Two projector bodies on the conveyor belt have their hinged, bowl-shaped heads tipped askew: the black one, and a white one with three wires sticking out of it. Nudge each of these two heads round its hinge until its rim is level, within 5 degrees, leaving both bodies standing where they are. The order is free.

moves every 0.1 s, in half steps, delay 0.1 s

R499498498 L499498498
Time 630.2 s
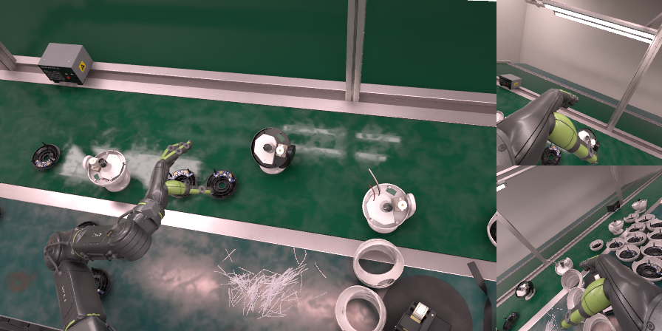C560 R531750281458544579589505545096t515488623i521606624m504606625r487607622l472604602e525756161 L440727378575547547539526412096t515512623i521394624m504394625r487393622l472396602e353757343

L504508507501502502500
L509522520503504505500
L513538539508506509500
L520552553511510515500
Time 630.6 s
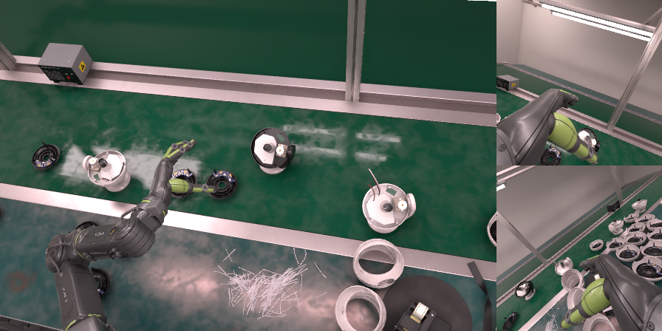C560 R531750281458544579589505545096t515488623i521606624m504606625r487607622l472604602e525756161 L442731381574548546537528411096t515512623i521394624m504394625r487393622l472396602e353759342

R501498497 L524564565512512516500
L525566571514512515500e492518486
L527566574514512515500e492498495
L528562576513512518500
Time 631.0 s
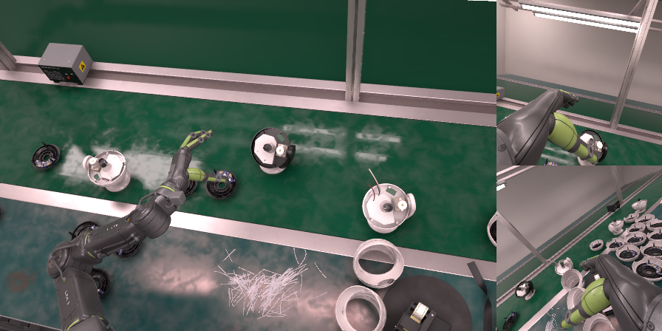C560 R531750281458544579589505545096t515488623i521606624m504606625r487607622l472604602e525756161 L447745396572553544525540412096t515512623i521394624m504394625r487393622l472396602e352765339

L529558581513512518500
L530552582515512517500
L530548582514512515500
L525542583512512516500e539486526
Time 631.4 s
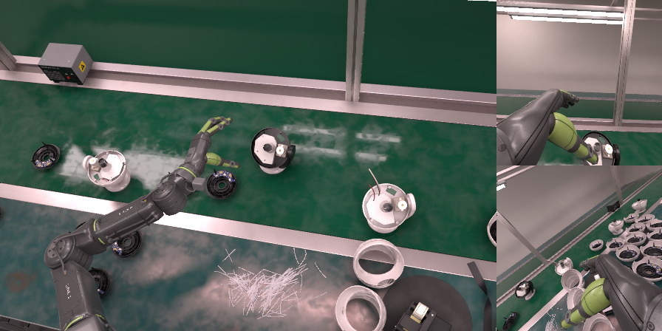C560 R531750281458544579589505545096t515488623i521606624m504606625r487607622l472604602e525756161 L453759414569558543510551415096t515512623i521394624m504394625r487393622l472396602e353760342

L524536584512510516500e554522521
L526532584512510516500
L529524581513512513500
L523512567512510512500
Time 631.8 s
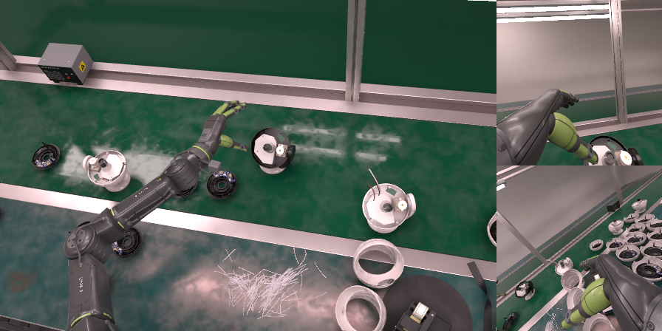C560 R531750282458544579589505545096t515488623i521606624m504606625r487607622l472604602e525756161 L459768432565563542496558419096t515512623i521394624m504394625r487393622l472396602e363761347

L519506552508506509500
L511500538506504506500
L506496522504502502500
L501494509
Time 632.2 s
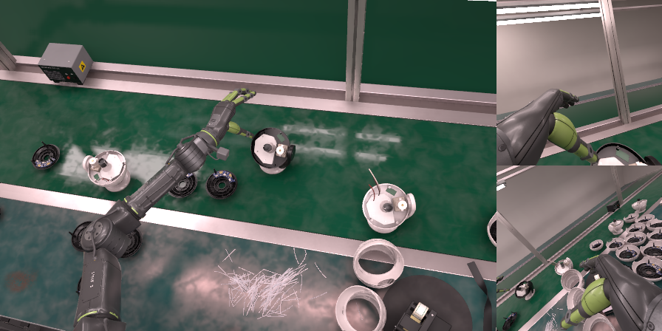C560 R532750281458544579589505545096t515488623i521606624m504606625r487607622l472604602e525756161 L463771443564565542488562422096t515512623i521394624m504394625r487393622l472396602e374760350

hold
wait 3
L500494496
L500492496
hold
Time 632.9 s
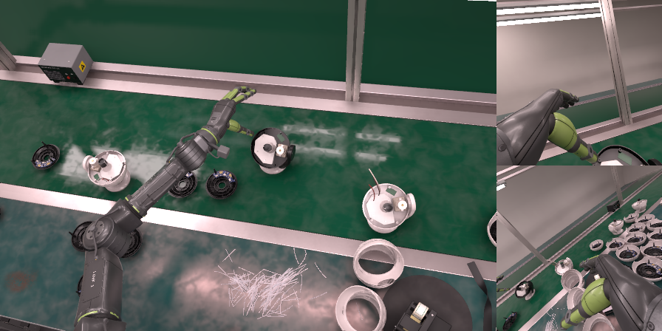C560 R532750281458544579589505545096t515488623i521606624m504606625r487607622l472604602e525756161 L463770443564565542488562423096t515512623i521394624m504394625r487393622l472396602e376760351

hold
L509498499503504505500
L522500501508506509500
L532502502511510515500
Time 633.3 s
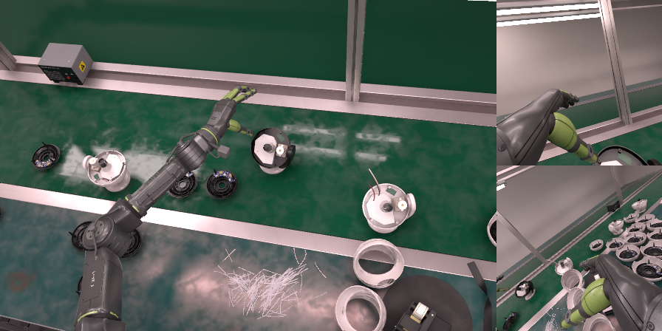C560 R531750281458544579589505545096t515488623i521606624m504606625r487607622l472604602e525756161 L463770444563565542487563423096t515512623i521394624m504394625r487393622l472396602e376759351

L537506504512512516500
L539506507513512518500
L541508506513514518500
L539506507514512515500
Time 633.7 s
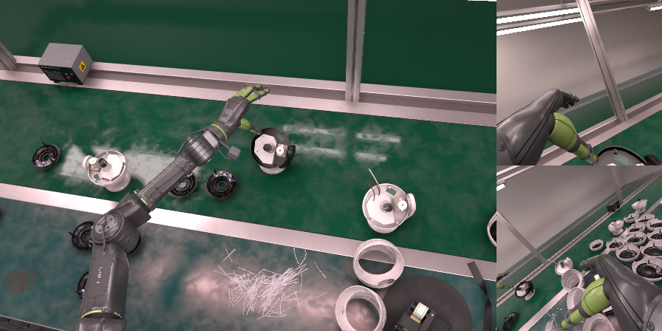C560 R532750282458544579589505545096t515488623i521606624m504606625r487607622l472604602e525756161 L471772445559569543473566430096t515512623i521394624m504394625r487393622l472396602e383756353

L530508508510508513500
L525516506
L512518509504502502500
L509524507
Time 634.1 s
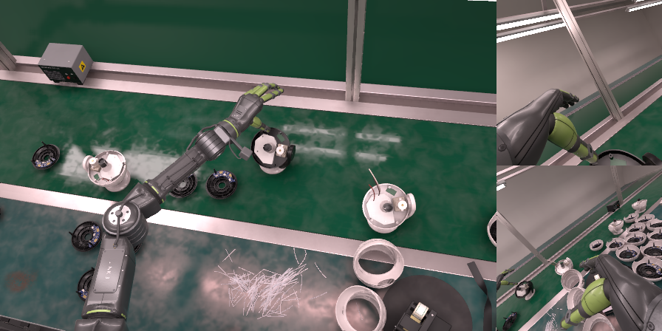C560 R532750281458544579589505545096t515488623i521606624m504606625r487607622l472604602e525756161 L478775448555571544463568437096t515512623i521394624m504394625r487393622l472396602e393748355

L503522505500500500500
L500518500
L498518497
L496518498
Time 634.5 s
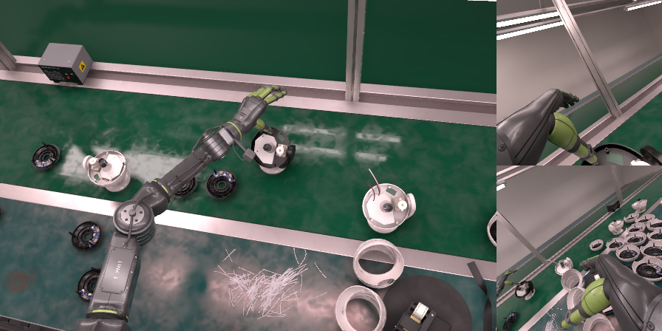C560 R532750282458544579589505545096t515488623i521606624m504606625r487607622l472604602e525756161 L479780449556571544462569438096t515512623i521394624m504394625r487393622l472396602e398747355

L499516498
L502518499
L503526501
L503532501t499503499
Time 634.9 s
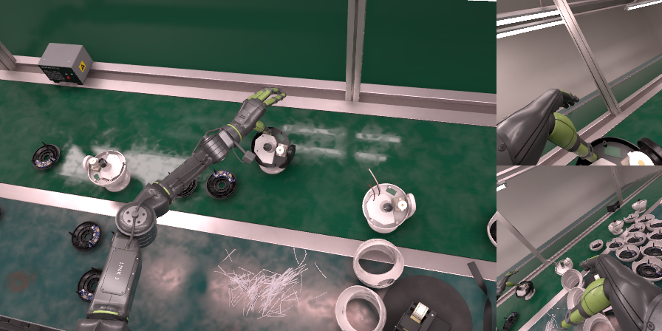C560 R531750281458544579589505545096t515488623i521606624m504606625r487607622l472604602e525756161 L478782449556570544463569437096t516510624i521394624m504394625r487393622l472396602e399748355

L504530502
R499500503 Lt499506498
L503516501t499507498
Lt499508497
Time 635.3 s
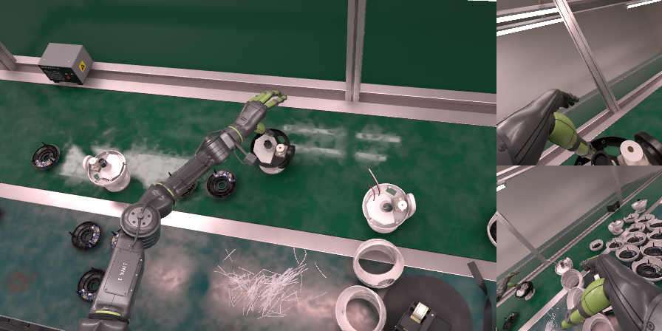C560 R532750281458544579589505545096t515488623i521606624m504606625r487607622l472604602e525756161 L479785449555571543462568437096t515508624i521394624m504394625r487393622l472396602e401749354

Lt499508497
Lt499509497
Lt500510497
Lt500511497
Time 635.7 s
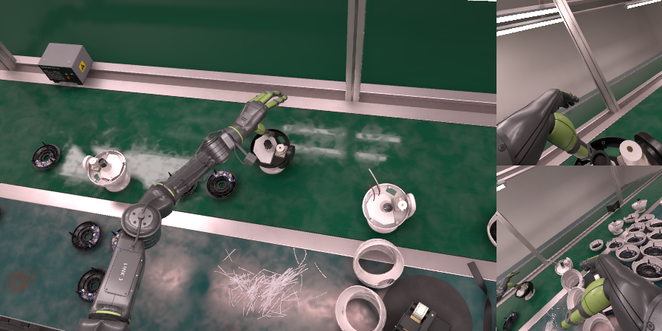C560 R531750281458544579589505545096t515488623i521606624m504606625r487607622l472604602e525756161 L479785449556571544462568437096t515508624i521394624m504394625r487393622l472396602e401750354

Lt500511496
Lt500511496
Lt500511496
Lt500512495
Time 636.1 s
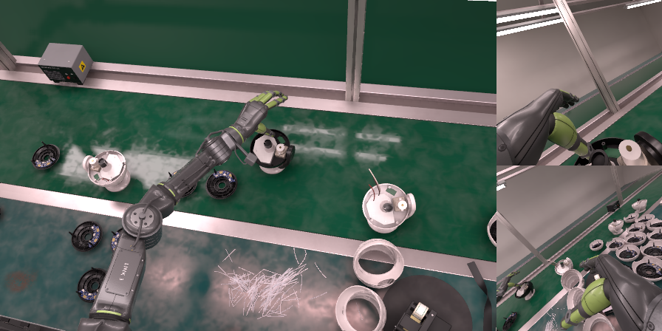C560 R531750281458544579589505545096t515488623i521606624m504606625r487607622l472604602e525756161 L479786450556571544462568437096t515510624i521394624m504394625r487393622l472396602e402750354

R499498498 L499514498
L500518500
L500520500t499512495
Lt499512495
L499514498t499512495
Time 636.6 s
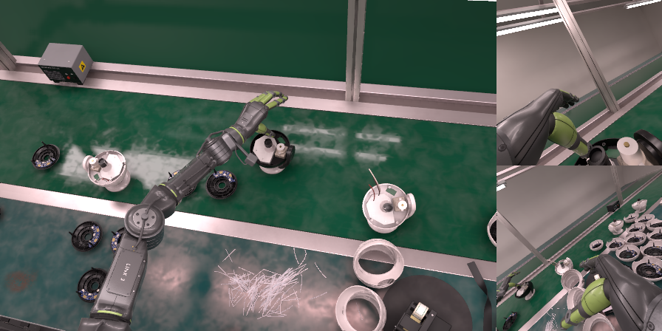C560 R531750281458544579589505545096t515488623i521606624m504606625r487607622l472604602e525756161 L479787450556571544463568437096t515511623i521394624m504394625r487393622l472396602e403750354

hold
hold
Lt499513495
L501510497
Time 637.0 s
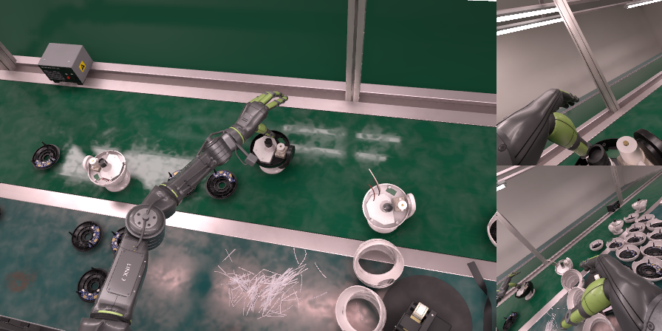C560 R532750281458544579589505545096t515488623i521606624m504606625r487607622l472604602e525756161 L479787450556571544463568437096t516511623i521394624m504394625r487393622l472396602e403751354

L501504497
L501500497
L501496497
L500488496
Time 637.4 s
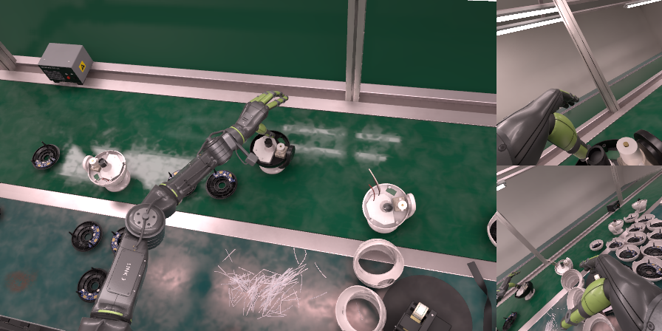C560 R532750282458544579589505545096t515488623i521606624m504606625r487607622l472604602e525756161 L479787450556571544462568437096t515513623i521394624m504394625r487393622l472396602e403750354

L497480495
L499468494t501505498
L501452495t501500500
L513440483498502497500t501493503
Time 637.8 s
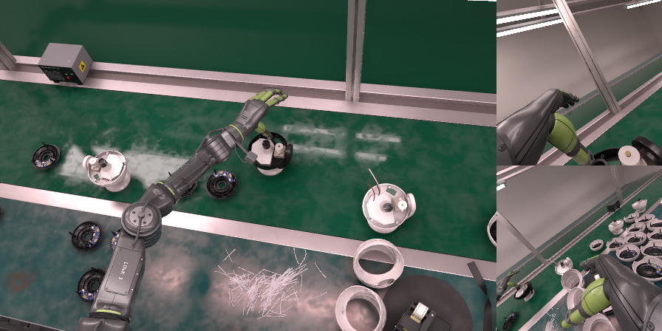C560 R531750282458544579589505545096t515488623i521606624m504606625r487607622l472604602e525756161 L479783450555571544462568438096t514523619i521394624m504394625r487393622l472396602e401749355

L530438464497504495500t501491504
L543448451495506496500
L545464450495506496500t500495502
L543476451497506495500
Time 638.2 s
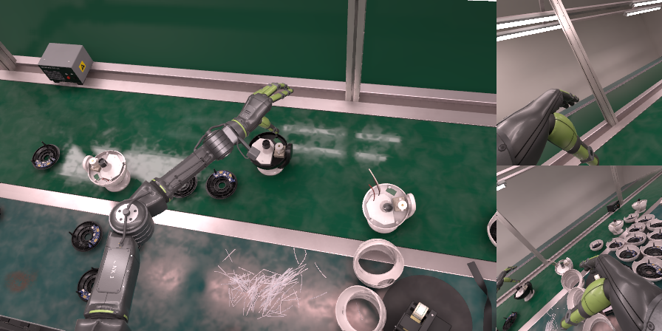C560 R531750281458544579589505545096t515488623i521606624m504606625r487607622l472604602e525756161 L485772444558570541462568437096t515515622i521394624m504394625r487393622l472396602e396746355

L545484450497506495500
L557484439497506495500
L569488427496506493500
L571490423496508493500
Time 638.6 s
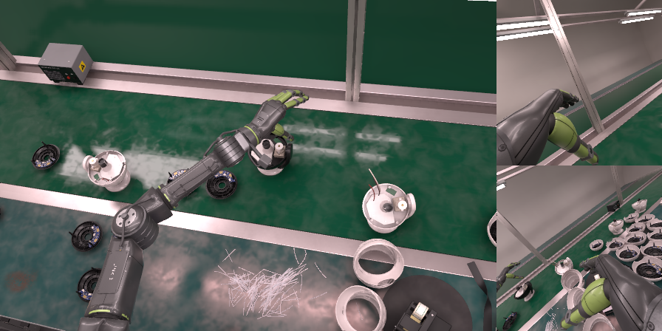C560 R531750282458544579589505545096t515488623i521606624m504606625r487607622l472604602e525756161 L496768433562569536462567437096t515513623i521394624m504394625r487393622l472396602e397753354

L572492425496508493500
L572496425496508493500
L574498424496508493500
L569498427496508493500
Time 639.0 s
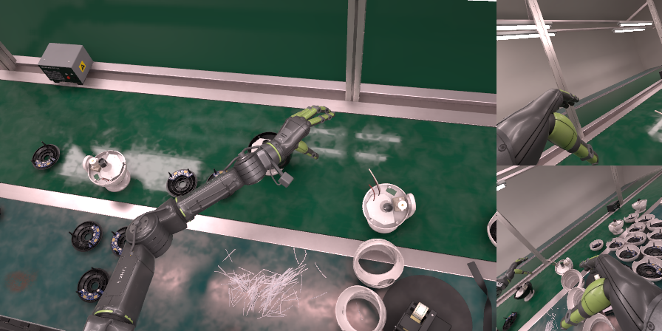C560 R532750282458544579589505545096t515488623i521606624m504606625r487607622l472604602e525756161 L512767416568567530462567436096t515513623i521394624m504394625r487393622l472396602e403761352

L564498432494506494500
L553498444495504496500
L543498454498504497500
L529498467498504497500
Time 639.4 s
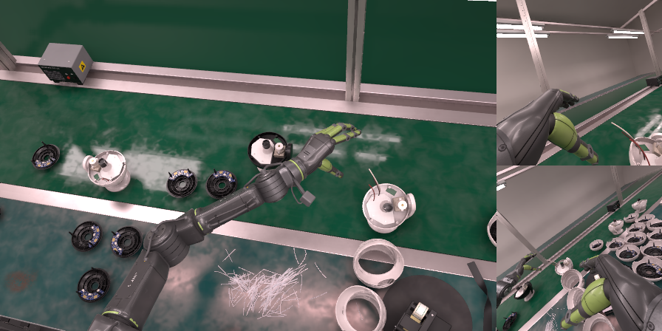C560 R532750281458544579589505545096t515488623i521606624m504606625r487607622l472604602e525756161 L526767402572565525462566436096t515513623i521394624m504394625r487393622l472396602e413767348

L517498478
hold
hold
L499496498
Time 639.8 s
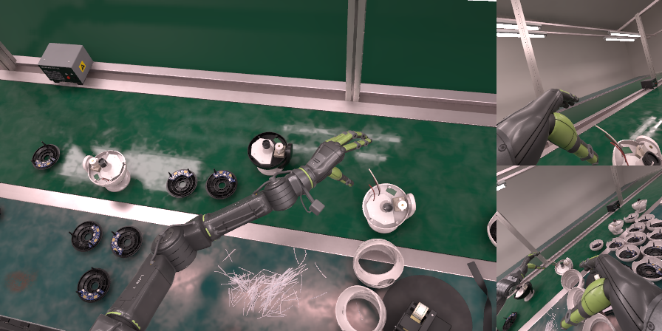C560 R532750281458544579589505545096t515488623i521606624m504606625r487607622l472604602e525756161 L531767397573565523462566436096t515513623i521394624m504394625r487393622l472396602e416768346

hold
L503502498
L512512497
L523522496
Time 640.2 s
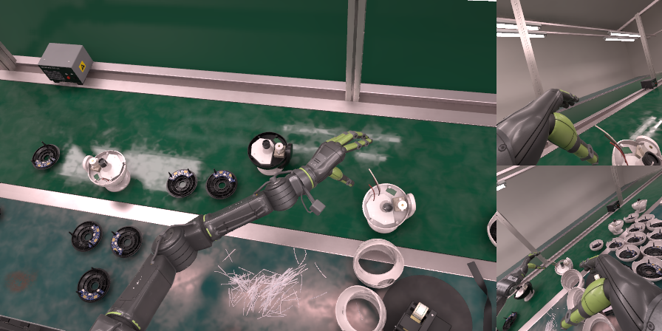C560 R532750281458544579589505545096t515488623i521606624m504606625r487607622l472604602e525756161 L532768397573564523462566436096t515513623i521394624m504394625r487393622l472396602e416768346

L533530497
L536532495
L529528494
L522524494
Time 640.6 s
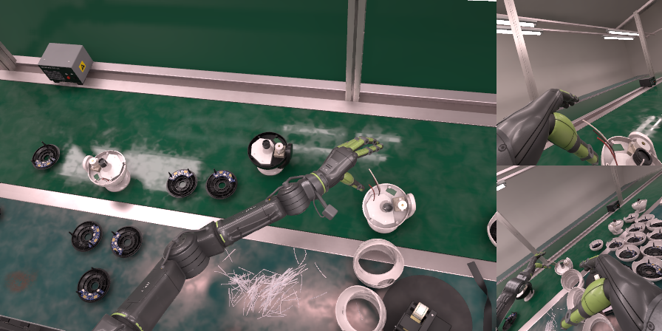C560 R532750281458544579589505545096t515488623i521606624m504606625r487607622l472604602e525756161 L539775396573565523461566436096t515513623i521394624m504394625r487393622l472396602e424770342

L518518494
L511516496
L504514500
L499514503
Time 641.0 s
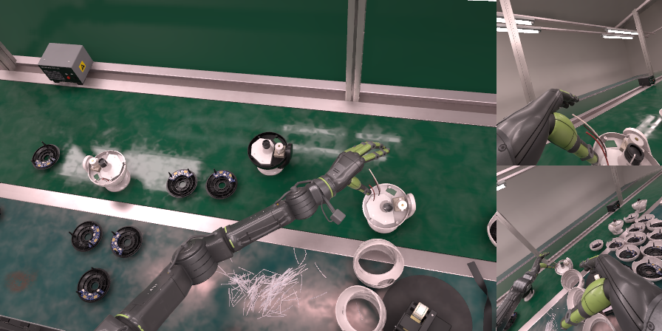C560 R532750281458544579589505545096t515488623i521606624m504606625r487607622l472604602e525756161 L543779396573564523462566436096t515513623i521394624m504394625r487393622l472396602e429772339

L498516504
L498516504
L497516502
L497510502
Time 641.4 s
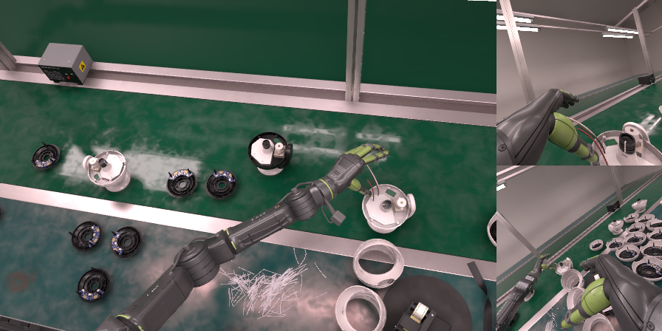C560 R532750281458544579589505545096t515488623i521606624m504606625r487607622l472604602e525756161 L543783396573564523462566436096t517512623i521394624m504394625r487393622l472396602e430773338

Lt498500500
L497500499
Lt497500500
hold
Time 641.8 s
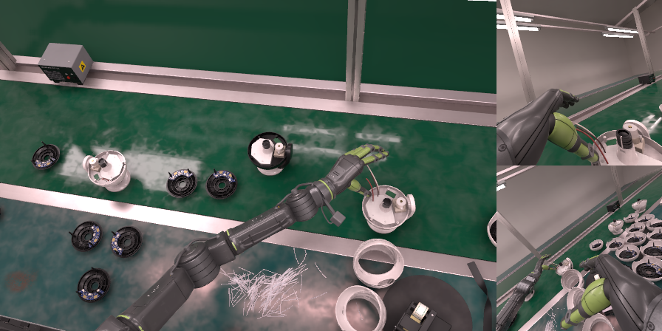C560 R532750281458544579589505545096t515488623i521606624m504606625r487607622l472604602e525756161 L543784397573564523462566436096t517512623i521394624m504394625r487393622l472396602e430773337

Lt497501499
Lt497502499
hold
L498502501t497502499
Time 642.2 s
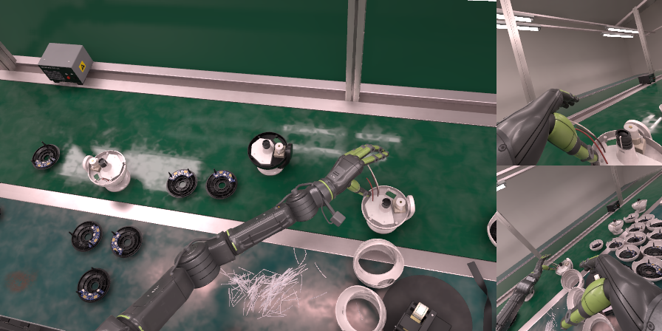C560 R532750281458544579589505545096t515488623i521606624m504606625r487607622l472604602e525756161 L543784397573564523462566436096t516511623i521394624m504394625r487393622l472396602e430773337

L498504501
hold
hold
hold
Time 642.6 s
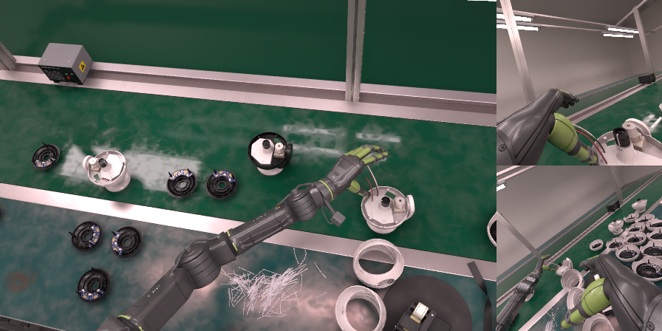C560 R532750281458544579589505545096t515488623i521606624m504606625r487607622l472604602e525756161 L543785397573564523462566436096t515512623i521394624m504394625r487393622l472396602e430773337

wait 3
Lt498501499
hold
Lt498500499
Lt498498500
Lt498497500
Lt495496501
Lt498497501
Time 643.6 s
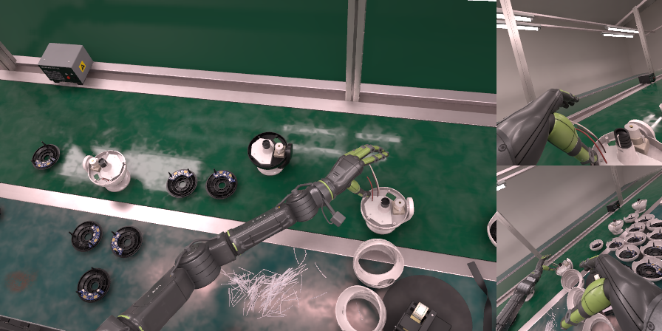C560 R532750281458544579589505545096t515488623i521606624m504606625r487607622l472604602e525756161 L543785397573564523462566436096t515510622i521394624m504394625r487393622l472396602e430774337

hold
Lt500499500
hold
Lt500499500
Lt501500500
hold
Lt501502500
Lt501504500
hold
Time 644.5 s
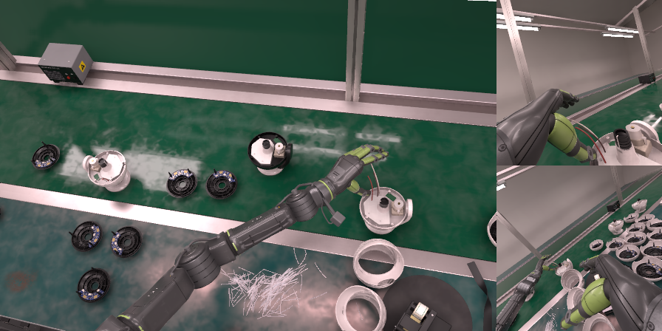C560 R532750281458544579589505545096t515488623i521606624m504606625r487607622l472604602e525756161 L543785397573564523462566436096t515510623i521394624m504394625r487393622l472396602e430774337

hold
hold
L495488499
L489478497
L475468496e468494521
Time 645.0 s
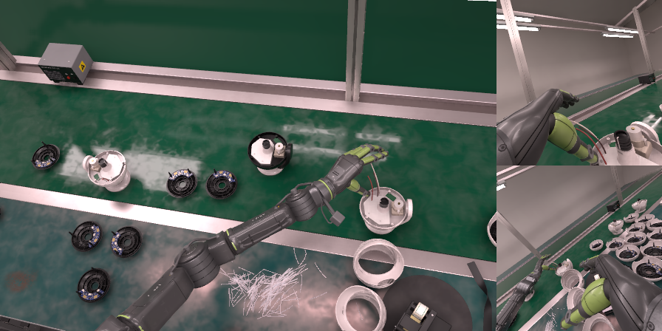C560 R532750281458544579589505545096t515488623i521606624m504606625r487607622l472604602e525756161 L542783397573564523462566436096t515512623i521394624m504394625r487393622l472396602e429773337

L460460491e449496528
L444446484e435496531
L437434476e428492531
L436430470e431486529
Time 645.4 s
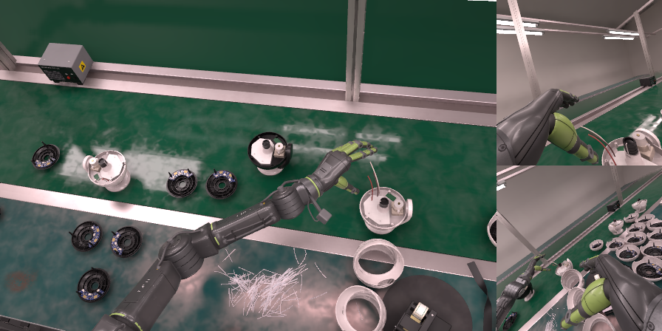C560 R532750281458544579589505545096t515488623i521606624m504606625r487607622l472604602e525756161 L533774395573564523462566436096t515512623i521394624m504394625r487393622l472396602e419773343

L443434466e441484523
L454442469e455482517
L463452473e466484513
L474464480e477488509
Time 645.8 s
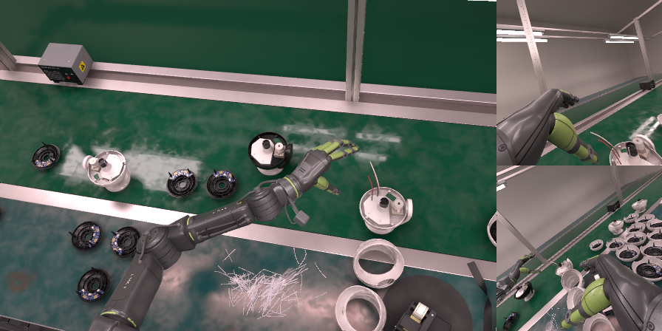C560 R531750281458544579589505545096t515488623i521606624m504606625r487607622l472604602e525756161 L522761388573565523462566436096t515512623i521394624m504394625r487393622l472396602e406770348

L482476485e484494505
L490486492e492496502
Le498498501
L499498498502500499500
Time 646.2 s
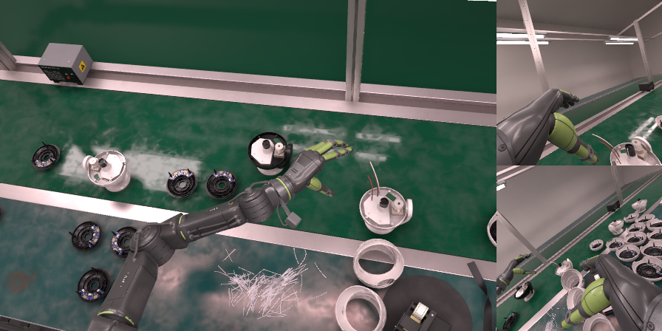C560 R532750281458544579589505545096t515488623i521606624m504606625r487607622l472604602e525756161 L518757386573565523462566436096t515512623i521394624m504394625r487393622l472396602e402768349

hold
hold
L499496498
hold
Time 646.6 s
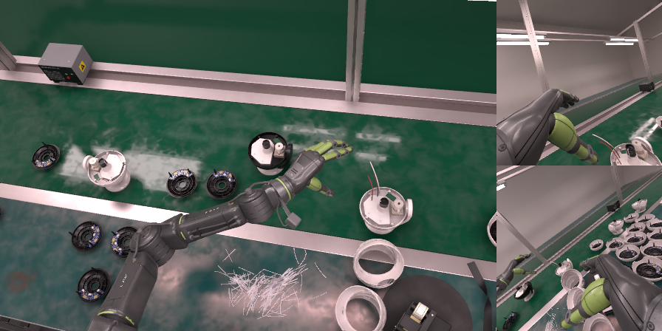C560 R532750281458544579589505545096t515488623i521606624m504606625r487607622l472604602e525756161 L518757386573564523462567436096t515512623i521394624m504394625r487393622l472396602e402768349

hold
hold
hold
hold
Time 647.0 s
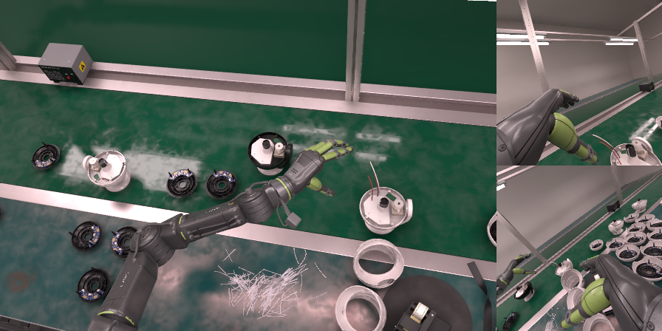C560 R532750281458544579589505545096t515488623i521606624m504606625r487607622l472604602e525756161 L518757386573564523462567436096t515512623i521394624m504394625r487393622l472396602e402768349

hold
